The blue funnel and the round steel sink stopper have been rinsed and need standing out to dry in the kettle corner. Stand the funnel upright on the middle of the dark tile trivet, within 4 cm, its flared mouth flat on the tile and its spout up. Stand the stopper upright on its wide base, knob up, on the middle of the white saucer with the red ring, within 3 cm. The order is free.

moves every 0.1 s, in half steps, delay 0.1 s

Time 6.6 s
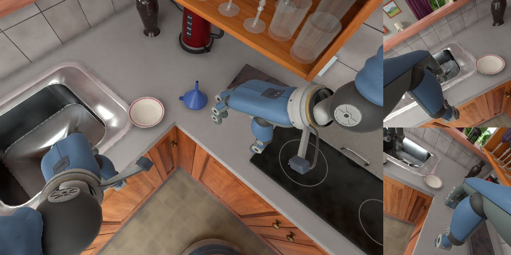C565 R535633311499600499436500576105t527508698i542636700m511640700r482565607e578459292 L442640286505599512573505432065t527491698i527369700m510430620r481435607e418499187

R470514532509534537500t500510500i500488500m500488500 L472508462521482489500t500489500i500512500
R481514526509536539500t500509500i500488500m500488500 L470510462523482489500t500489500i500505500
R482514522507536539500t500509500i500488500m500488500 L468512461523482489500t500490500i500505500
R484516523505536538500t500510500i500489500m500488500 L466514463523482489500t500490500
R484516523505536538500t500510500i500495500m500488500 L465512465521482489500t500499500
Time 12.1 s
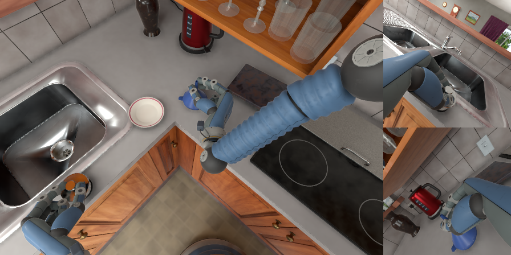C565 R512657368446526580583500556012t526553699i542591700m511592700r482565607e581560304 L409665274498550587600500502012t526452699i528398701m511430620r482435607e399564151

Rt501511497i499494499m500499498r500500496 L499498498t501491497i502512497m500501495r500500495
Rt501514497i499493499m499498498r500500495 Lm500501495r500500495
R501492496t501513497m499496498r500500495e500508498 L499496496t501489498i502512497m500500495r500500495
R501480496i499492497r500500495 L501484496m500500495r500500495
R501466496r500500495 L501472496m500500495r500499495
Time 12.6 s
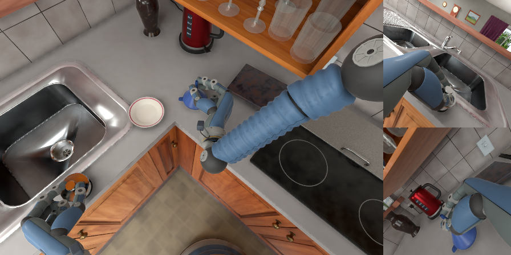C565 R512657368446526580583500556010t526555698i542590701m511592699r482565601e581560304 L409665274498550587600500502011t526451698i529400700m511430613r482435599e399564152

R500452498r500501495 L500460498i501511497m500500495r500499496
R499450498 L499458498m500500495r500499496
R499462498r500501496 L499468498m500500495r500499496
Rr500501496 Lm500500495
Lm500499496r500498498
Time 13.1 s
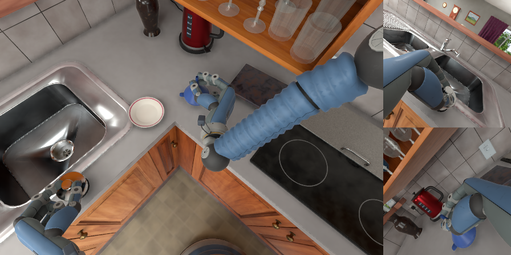C565 R512649368446527580583500556010t526555698i543589700m511592699r482566594e584555306 L409659274498550586600500502011t526452698i528400700m511430605r482434592e397560151

Rr500502497
Lm500498499r499498498
R501494496502500500500
R505492497 L506494501
R513488499502502500500 L512490511500502500500
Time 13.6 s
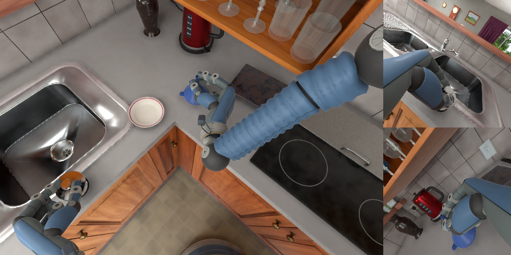C565 R512649368446526580583500556010t526555698i543589700m511592699r482568590e584555306 L409659274498550587600500502012t526452698i528400700m511428601r481431590e397560151

R527482500500504500500 L523484532500506500500
R544476505500506500500 L538480557500508500500e521500538
R564476508500510500500 L553482579500510500500
R584478510500512500500 L563486596500512500500
R598484514502514500500 L573490604500514500500
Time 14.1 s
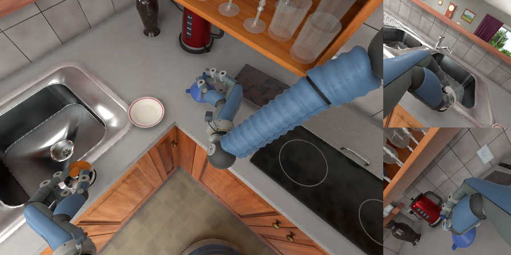C565 R520646369449526582585500553010t526555698i543589700m511592699r482568590e589553307 L415656284503550587600500497012t526452698i528400700m511428601r481431590e399559156

R605488516502516500500 L574492611500514500500
R608492514502516500500 L576492611500514500500e563512577
R610494515502516500500t503512497i498493498r499501500 L575494613500514500500
R610494515502516500500 L576494611500516500500
R610494515502516500500 L576494611500516500500t503489497
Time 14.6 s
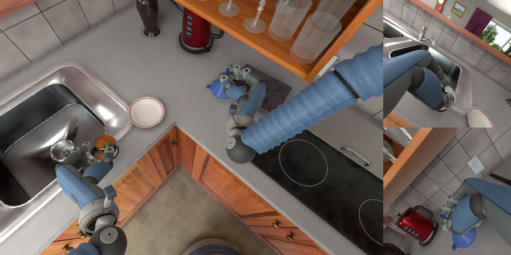C565 R542645373458526587590500544010t526555698i543589700m511592699r481569590e601550309 L431656308512550586599500487012t526452698i528400700m511428601r481431590e411561171

R610494515502516500500e557500495 L576494611500514500500
R610496515502518499500 L576494611498514500500
R610496515502518499500 L576494611498514500500
R608498514500516500500 L575492613500514500500
R600502512500516500500 L571500606500514500500e615530561
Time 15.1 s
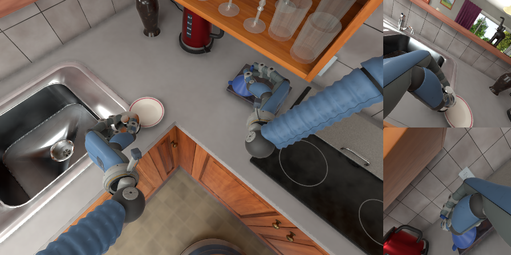C565 R565644377468525591594500533010t526555698i542589700m511592699r481569590e614548308 L447656332522550584597499476012t527452698i528400700m511428601r481431590e426563185

R588508511500514500500 L563510594500512502500e622542555
R566514508502512500500 L550522572500508502500
R542520504 L531530543500506502500
R523518499500506500500 L516528518
R509514498 L503520503
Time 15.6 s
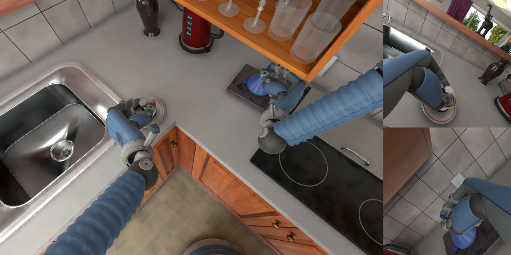C565 R580648380474525593596500526010t526555698i542589700m511592699r481569590e621548307 L459661349529550582594499467012t527452698i528400700m511428601r481431590e446569195

R501508494 L501512496
hold
L498498493
hold
R500496498
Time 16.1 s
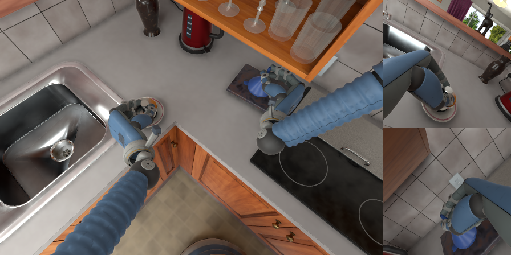C565 R581650380476525594597500525010t527555698i542590701m511592699r481569590e620550307 L459663349528550582595500467012t527452698i529400700m511428601r481431590e450572195

hold
Rt502509498i498494498m500497499 Lt501492498i501508498
Rt501503499i499498499m500499499 L499496494t500497499i500503499
R499494494t500499500i500501500m500501500 Lt500501500i500499500
Rt500498500i500502500m500502500 Lt500502500i500498500
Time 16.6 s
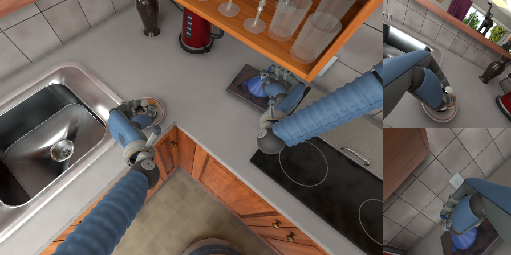C565 R581650380476526594597500525011t527554699i542590701m511592699r481569590e620550307 L459663349528550582595500468013t527453698i528400700m511428601r481431590e450572195

R502494492t500497500i500503500m500504500 L500494492t500503500i499497500
R503492486t500496500i500504500m500505500 L498490485t500504500i499496500
R507490473t500490499i500515499m500512500r501497507 L494482476t500511500i498488500m500503506r501503507
R512482450t500484500i500520500m500518501r500498508 L486470457t500517500i498482500m500501506r501504510
R518476426t500478499i500523499m500521500r500498508 L480460439t500523500i499477500m500501512r501504511
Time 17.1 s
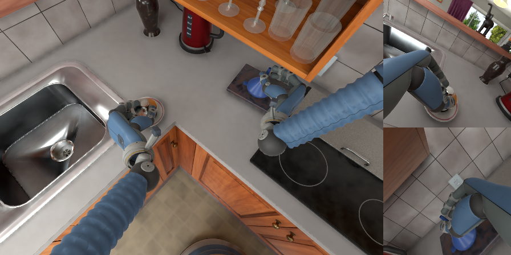C565 R582649378476526594597500525030t526546698i542601700m511602699r481567594e621549307 L458662347528550582595500468026t527461698i527390700m511430605r481433593e448571195

R522472413t500475500i499521500m500522500r500499508 L475454426500502498500t500524499i500476499m500500510r500501509
R522472409t500475500i500525500m500524500r501498507 L475452424m500500509r500500506
R519476424t500484500m500518500r501499506 L478458437t500508500m500500506r500500504
R516482444 L485468453r500500502
R510490467 L492480473
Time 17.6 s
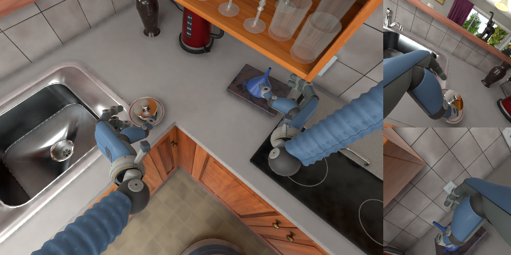C565 R585644361476526593597501525097t526513698i542636700m511636700r482565605e626548306 L453654334527550582595500468066t526488698i527362699m511430619r482436605e430562189

L497490487r500500501
hold
hold
hold
hold
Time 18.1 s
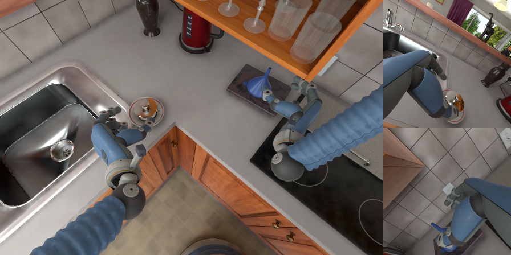C565 R586644359476526594597500525100t526512698i542637700m511638699r482565606e626548306 L453653332528550582595499467066t526488698i527362699m511430619r482436607e426560187

hold
R501494496 L499496496
L499496496
hold
R501496496
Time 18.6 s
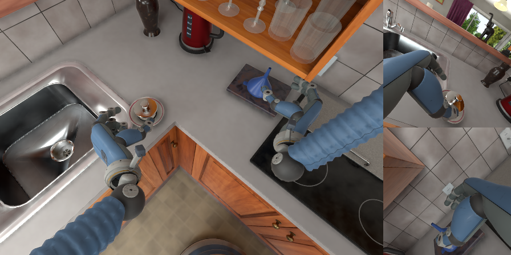C565 R586644359476526594597500525100t526512698i542637700m511638699r482565606e626548305 L453653332529550582595499467066t526488698i527362699m511430619r482436607e426560187

hold
hold
hold
hold
hold
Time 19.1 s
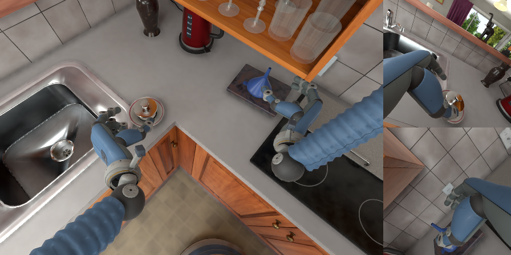C565 R587644359476526594597500525100t526512698i542637700m511638699r482565606e626548305 L453653332529550582595499467066t526488698i527362699m511430619r482436607e426559187

hold
hold
hold
hold
hold
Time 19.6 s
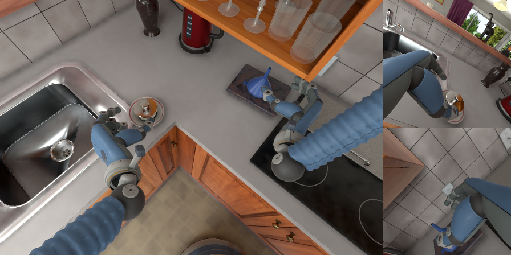C565 R587644359476526594597500525100t526512698i542637700m511638699r482565606e626548305 L453653332529550582595499467066t526488698i527362699m511430619r482436607e426559187

hold
hold
hold
hold
hold
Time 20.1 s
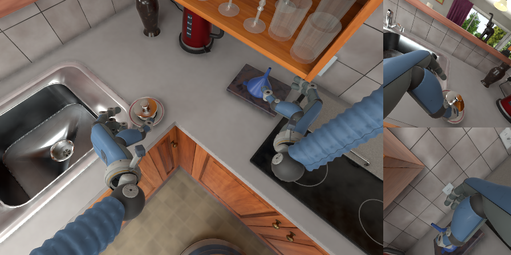C565 R587644359476526594597500525100t526512698i542637700m511638699r482565606e626548305 L453653332529550582595499467066t526488698i527362699m511430619r482436607e426559187

done
